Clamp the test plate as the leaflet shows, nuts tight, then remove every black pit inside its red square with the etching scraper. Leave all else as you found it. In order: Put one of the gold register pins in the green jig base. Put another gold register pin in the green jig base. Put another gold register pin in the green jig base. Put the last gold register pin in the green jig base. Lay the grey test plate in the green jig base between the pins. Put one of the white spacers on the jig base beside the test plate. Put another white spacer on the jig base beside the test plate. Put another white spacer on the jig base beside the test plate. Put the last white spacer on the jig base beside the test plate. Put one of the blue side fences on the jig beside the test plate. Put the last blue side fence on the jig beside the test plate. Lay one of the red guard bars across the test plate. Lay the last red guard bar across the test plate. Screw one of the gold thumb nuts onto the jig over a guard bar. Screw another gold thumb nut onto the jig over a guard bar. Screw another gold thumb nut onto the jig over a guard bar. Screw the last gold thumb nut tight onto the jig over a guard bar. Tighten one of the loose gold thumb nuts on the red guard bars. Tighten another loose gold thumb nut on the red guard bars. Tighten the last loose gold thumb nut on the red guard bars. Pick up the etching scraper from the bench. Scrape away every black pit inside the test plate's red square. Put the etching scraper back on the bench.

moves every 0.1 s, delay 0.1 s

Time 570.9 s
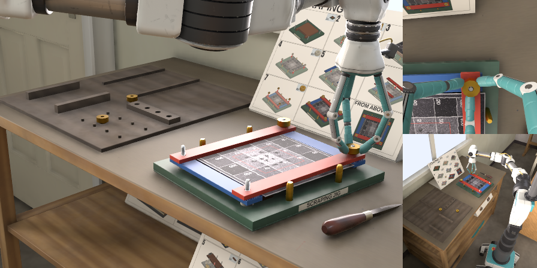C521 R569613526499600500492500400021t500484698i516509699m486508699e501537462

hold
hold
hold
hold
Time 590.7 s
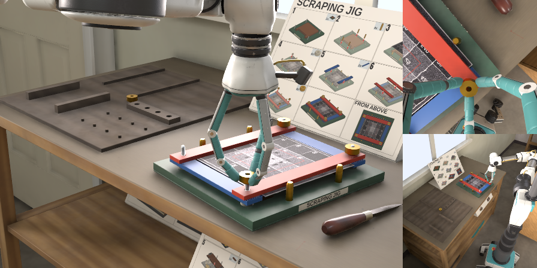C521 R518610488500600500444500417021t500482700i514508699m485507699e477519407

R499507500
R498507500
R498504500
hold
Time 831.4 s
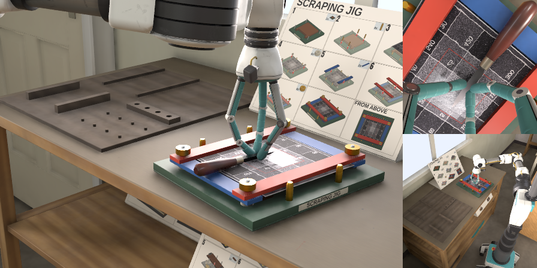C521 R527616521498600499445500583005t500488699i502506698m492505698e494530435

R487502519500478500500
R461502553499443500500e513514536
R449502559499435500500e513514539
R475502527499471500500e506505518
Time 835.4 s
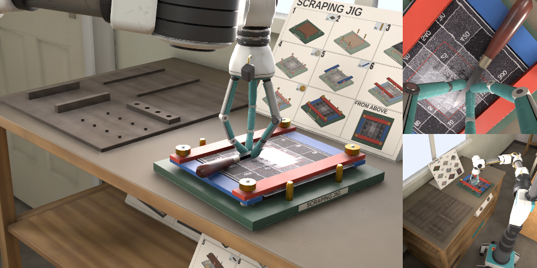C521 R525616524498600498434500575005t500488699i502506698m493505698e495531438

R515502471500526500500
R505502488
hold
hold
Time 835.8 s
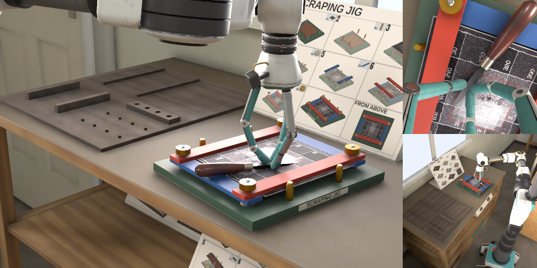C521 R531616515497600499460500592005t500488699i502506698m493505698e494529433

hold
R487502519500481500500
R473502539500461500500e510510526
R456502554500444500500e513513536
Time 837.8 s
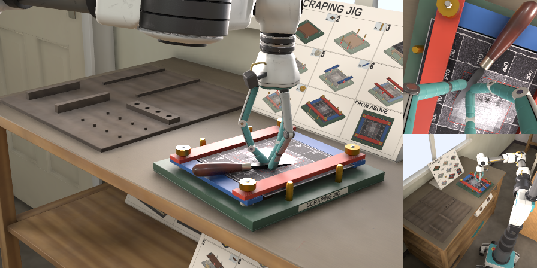C521 R529616517497600499453500588005t500487699i502505698m492504698e494530434

R450502559499436500500e513514538
R475502526499471500500
R511502486500517500500
R537502449500555500500
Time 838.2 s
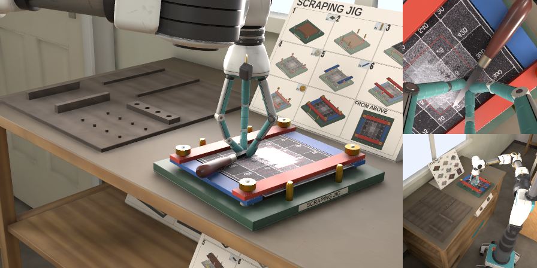C521 R520616529498600497422500563005t500488699i502505698m493505698e497532442

R540502436500564500500
R518502469500529500500
R491502515500483500500
R462502551500445500500
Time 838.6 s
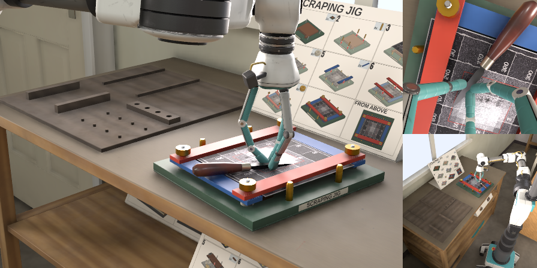C521 R529616517498600499453500588005t500487699i502505698m492504698e494529434

R450502559499436500500
R475502527500471500500
R511502487500517500500
R537502449500555501500
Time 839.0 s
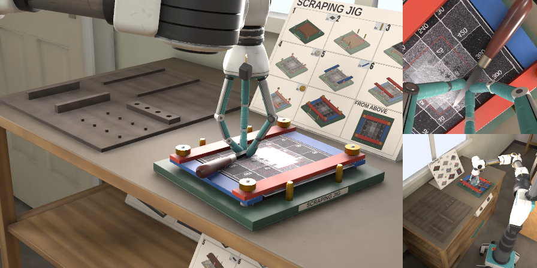C521 R520616529499600498422500562005t500488699i502505698m493505698e497533442

R540502435500564501500
R518502468500529501500
R491502515500483500500e505503512
R462502552500445500500
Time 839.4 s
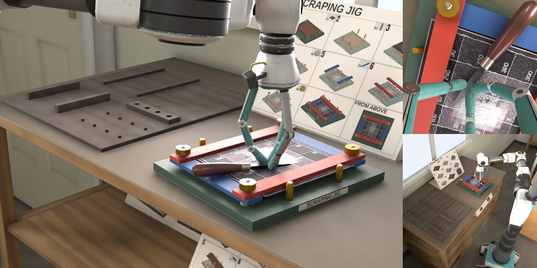C521 R529616516497600499453500588005t500487699i502505698m492504698e494530434

R450502559499436499500
R475502526499471499500
R511502486500517500500
R537502449501555501500
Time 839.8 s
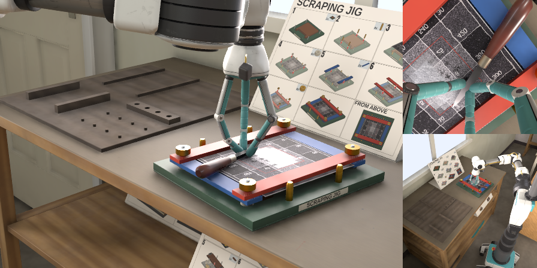C521 R520616528499600497422501562005t500487699i502505698m493505698e497533442

R541502435501565501500
R520502465500533501500
R496502508500491500500
R472502544499456500500
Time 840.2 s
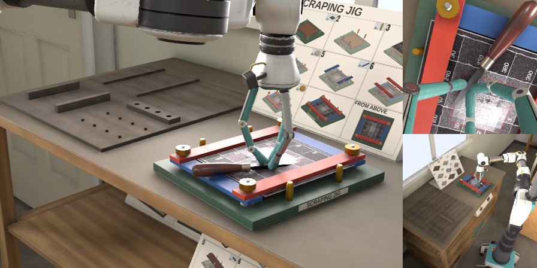C521 R529616516497600499456499590005t500487699i502505698m492504698e494529434

R458502556499443499500
R463502542499455500500e509511527
R476502523500473500500e505504516
R489502508
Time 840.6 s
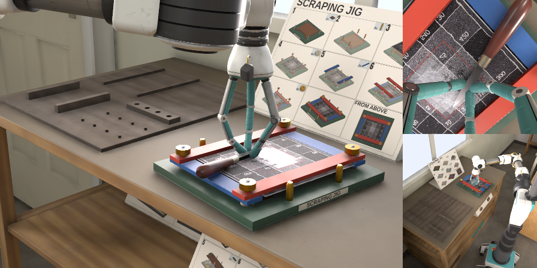C521 R519616530499600497418501557005t500487699i502505698m493504698e497533443

hold
R497502501
hold
R507502491500511500500
R523502474500530500500
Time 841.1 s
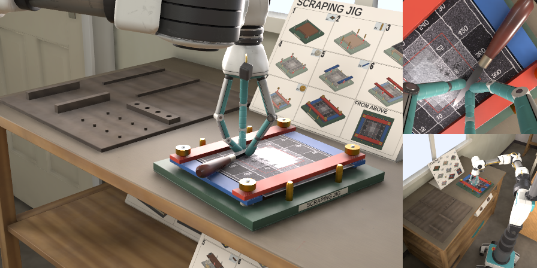C521 R518616530499600497416500555005t500487699i502505698m493504698e497533443

R535502454500549500500
R538502438500561501500
R523502455500541501500
R500502498500500500500
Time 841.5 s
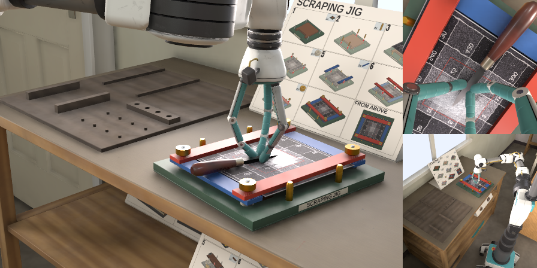C521 R528616517497600499453500588005t500488699i502506698m493505698e494529433

R473502539500458500500
R451502561499433500500
R459502545499450500500
R493502507500494500500
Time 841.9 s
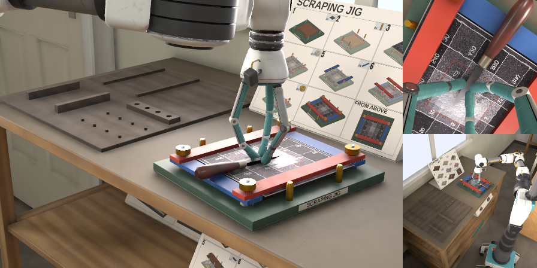C521 R521616526498600498424500565005t500487699i502505698m493504698e497533442

R527502466500538500500
R543502437501566500500
R530502449500550501500
R504502492500506500500
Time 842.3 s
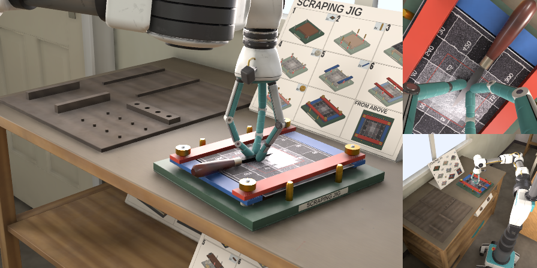C521 R527616518498600499449500586005t500488699i502506698m493505698e494529433

R475502536500462500500e510511526
R452502560499434500500e514517539
R460502545499450500500e510511529
R494502507500494500500
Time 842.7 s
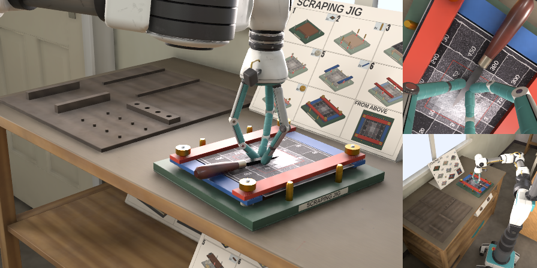C521 R521616526498600498424500565005t500487699i502504698m493504698e497533442

R527502466500538500500
R542502437501566500500
R530502449500550501500
R505502492500506500500
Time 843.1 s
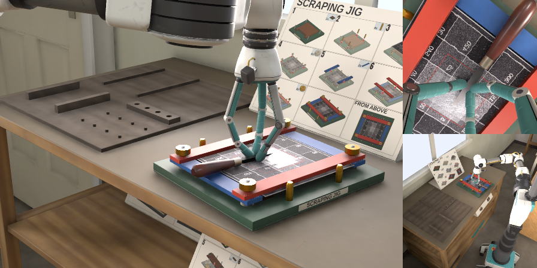C521 R527616518498600499449500586005t500488699i502506698m493505698e494529433

R475502536499462500500
R452502560499434500500
R459502545499450500500
R493502507500494500500
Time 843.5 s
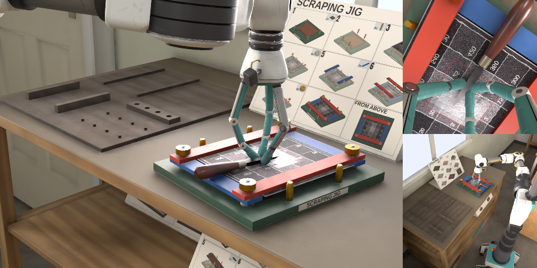C521 R521616526498600498424500565005t500487699i502505698m493504698e497533442

R527502466500538500500
R543502437501566500500
R530502449501550501500
R504502492500506500500
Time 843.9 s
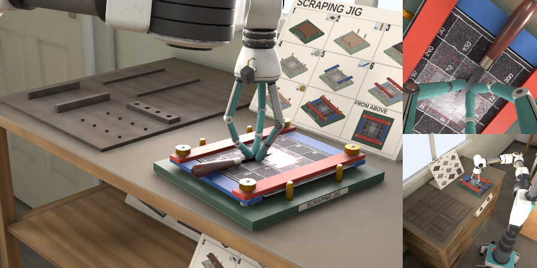C521 R527616518498600499449500586005t500488699i502506698m493505698e494529433

R475502536500462500500e510510526
R452502560499434500500e515517542
R460502545499450500500
R494502507500494500500
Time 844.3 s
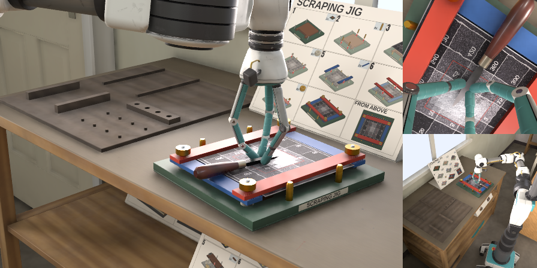C521 R521616526498600498424500565005t500486699i502504698m493504698e497533442

R527502466500538500500
R542502437501566500500
R530502449500550501500
R505502492500506500500
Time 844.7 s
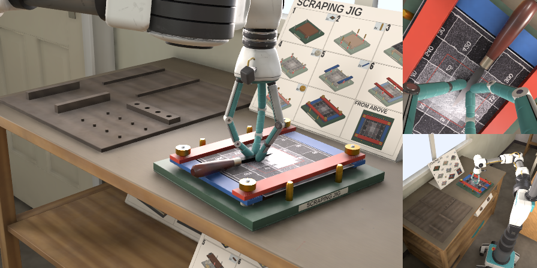C521 R527616518498600499449500586005t500488699i502506698m493505698e494529433

R475502536499462500500
R452502560499434500500
R458502547
R489502512500488500500
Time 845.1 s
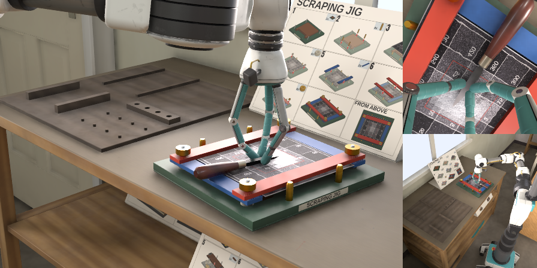C521 R521616526498600498424500564005t500486699i502505698m493504698e497533442

R522502475500529500500
R539502449501554500500
R536502447500553501500
R522502462500536501500
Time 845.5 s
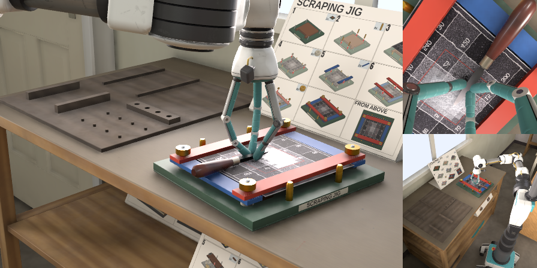C521 R526616521498600498441500581005t500488699i502506698m493505698e494530435

R510502481500518500500
hold
hold
hold
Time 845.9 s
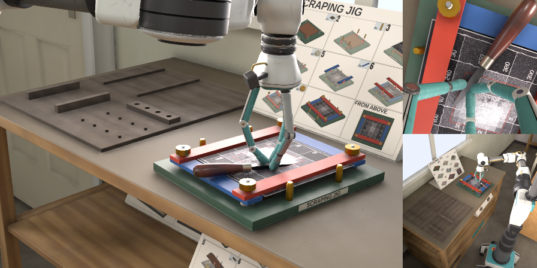C521 R530616515497600499461499592005t500488699i502506698m493505698e493529432

R486502519499481500500
R473503540499461500500e511511528
R456503555499443500500
R452502550499443500500
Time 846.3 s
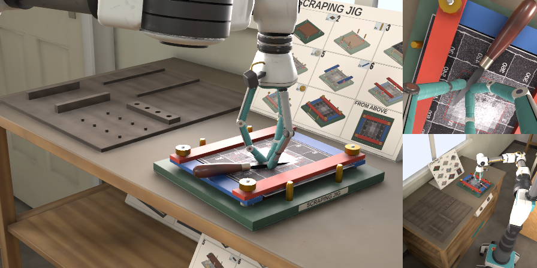C521 R526616521498600498441500581005t500486699i502505698m493504698e496531438

R479502519500478500500
R514502481500521501500
R539503447501557501500
R541503435501565501500
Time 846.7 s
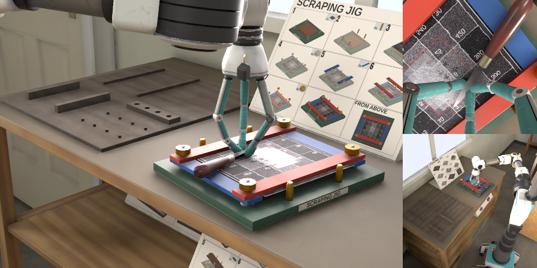C521 R521616526498600498427500569005t500488699i502506698m493505698e496531439

R518503468500530500500
R491502515500484500500
R462502551499445500500
R450502559499436500500e514516540
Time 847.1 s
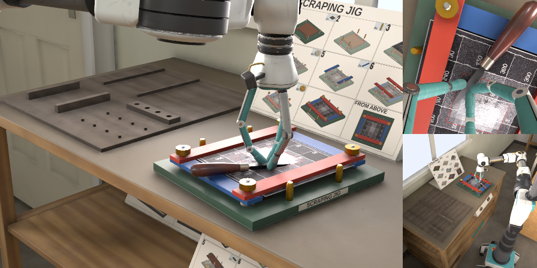C521 R527616518497600499448500585005t500487699i502505698m492504698e495531437

R474502527499470500500
R511502487500517500500
R537503449500555500500
R541503435501565501500
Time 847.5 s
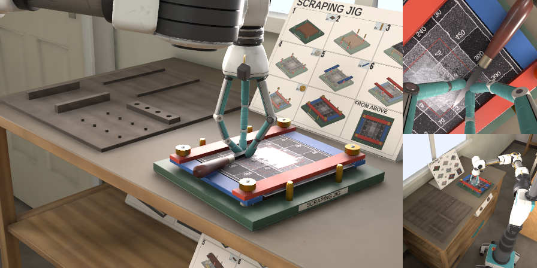C521 R521616526498600497428501569005t500488699i502506698m493505698e496531439

R518502468500529501500
R491502515500483500500
R462502551499445500500
R450502559499436499500
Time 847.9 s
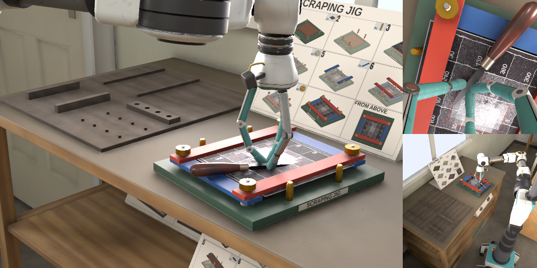C521 R527616518497600499447500585005t500487699i502505698m492504698e495531437

R474502527500471500500
R511502487500517500500
R537502449501555501500
R541503435500564501500
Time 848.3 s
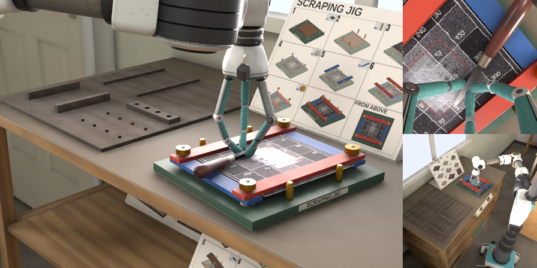C521 R521616526498600498428500569005t500487699i502505698m493505698e496532438

R518502468500529500500
R490502515500483500500
R462502552499445500500e513515534
R450502559499436500500e514515540
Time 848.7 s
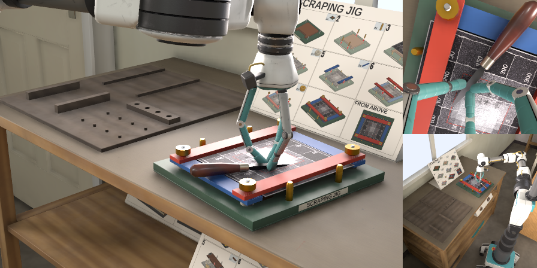C521 R527616518497600499447500585005t500487699i502505698m492504698e495531437

R475502527499471500500
R511502486500517500500t500509497i494493497m506497498
R537502449501555500500t500508498i495494498m505497499
R540502435501564500500
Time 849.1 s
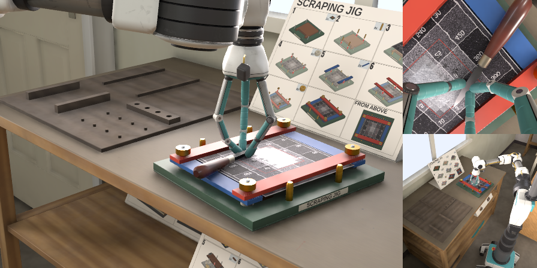C521 R521616526498600497428501569005t500488699i502505698m493505698e496531438

R518502469500529501500
R491502515500483500500
R462502552499445500500
R450502559499436500500
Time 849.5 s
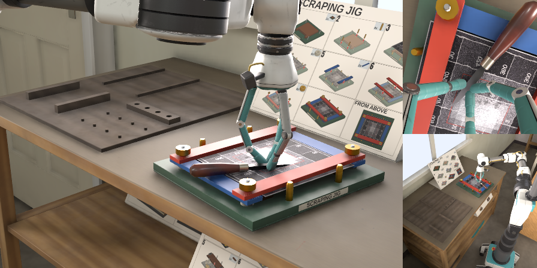C521 R527616518497600499447500585005t500486699i502505698m493504698e495531437

R474502527499471500500
R511502486500517500500
R537503449501555500500
R541503434501565501500
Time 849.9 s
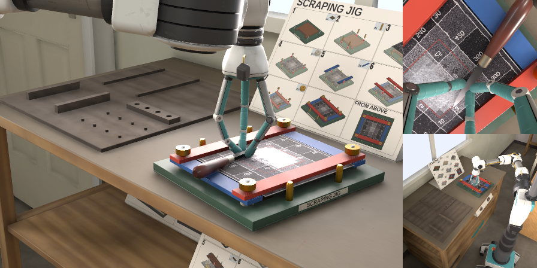C521 R521616526498600498428501569005t500487699i502505699m493505698e495532438

R520502465500533501500
R496502508500491500500
R471502544499455500500e512513530
R458502556499443500500
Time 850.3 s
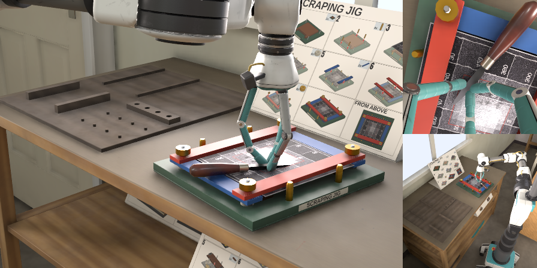C521 R528616517497600499452499587005t500486699i502505698m492504698e495530435

R463502543499454500500
R476502524
hold
hold
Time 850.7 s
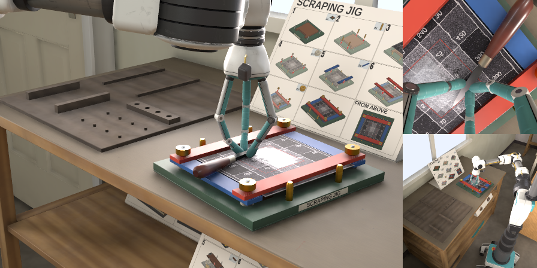C521 R518616530499600497417501557005t500486699i502504698m493504698e497533443

hold
hold
R515502482500519500500
R531503464501539500500
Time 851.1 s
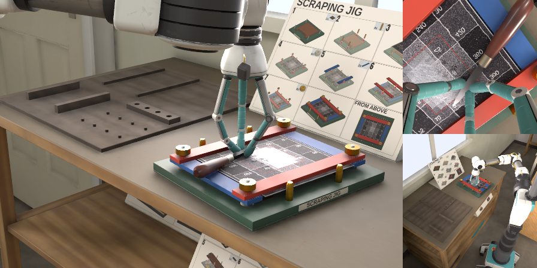C521 R518616529498600497418500558005t500487699i502505699m493505698e497533443

R540503443500557500500
R534503440500557501500
R512503475500522501500
R487503520500479500500
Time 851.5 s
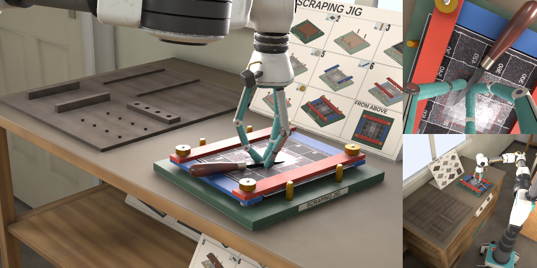C521 R529616514497600499460499592006t500488699i502506699m492505698e493528432

R461502553499443499500
R449502559499435499500
R474502527499470500500
R511502486500517501500
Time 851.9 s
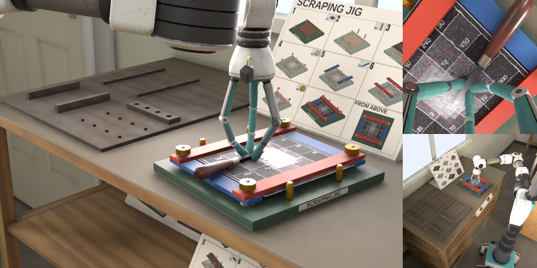C521 R518616529499600497417501556005t500486699i502504698m493504698e497534442

R537503449501555501500
R540503435501565501500
R517503468500529500500
R490502515499483500500
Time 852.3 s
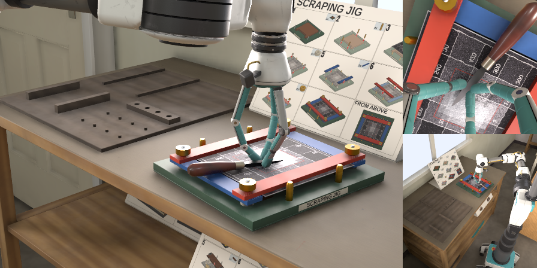C521 R528616514497600500459499591006t500488699i501506698m492505698e493528432

R462503552499445500500e514516536
R450502559499436500500
R475502527500471500500
R511502487500517500500
